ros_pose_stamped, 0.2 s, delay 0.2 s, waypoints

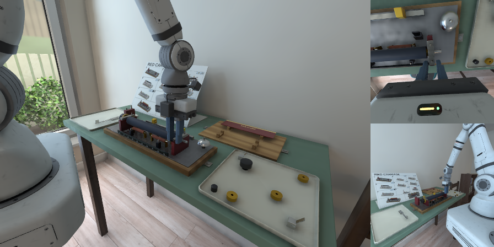R 422 -20 81, -1 0 -100, 31 -95 0, 21. Base. Camera 179 -402 307, 55 75 -37, 81 -58 4
pose: {position: {x: 0.4224, y: -0.0204, z: 0.0812}, orientation: {x: 0.987, y: 0.158, z: -0.004, w: 0.001}}
gripper: {position: 0.0207}
base: {forward: 0.0000, left: 0.0000, turn_left: 0.000}

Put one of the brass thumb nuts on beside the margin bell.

pose: {position: {x: 0.4224, y: -0.0204, z: 0.0912}, orientation: {x: 0.987, y: 0.158, z: -0.005, w: 0.000}}
gripper: {position: 0.0239}
base: {forward: -0.0004, left: 0.0000, turn_left: 0.000}
